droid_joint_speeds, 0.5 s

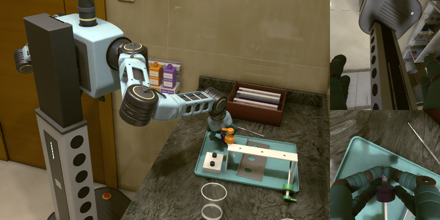R joints 93 132 -112 130 -97 49 -151, 304 -467 866, 47 9 -88, 76 -55 34, 0, tips 19 -10 127, 19 5 126, -19 21 131, -19 -21 131. L joints -40 40 9 137 -112 106 -31, 155 228 791, -41 -39 -83, 54 -83 12, 112, tips 19 66 131, 19 -66 131, -19 -66 131, -19 66 131. Torso joints 669. Base. Camera -650 -1152 1644, 59 63 -51, 73 -68 1

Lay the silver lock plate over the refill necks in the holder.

[0.01, 0.01, -0.04, -0.02, 0.02, -0.04, -0.05, 1.00, 0.000, 0.000, 0.000, 0.000, 0.000, 0.000, 0.000, 0.000, 0.000, 0.000, 0.000, 0.000, 0.00, 0.00, 0.00, 0.00, 0.00, 0.00, 0.00, 0.00, 0.000, 0.000, 0.000, 0.000, 0.000, 0.000, 0.000, 0.000, 0.000, 0.000, 0.000, 0.000, 0.000, 0.000, 0.000, 0.000]
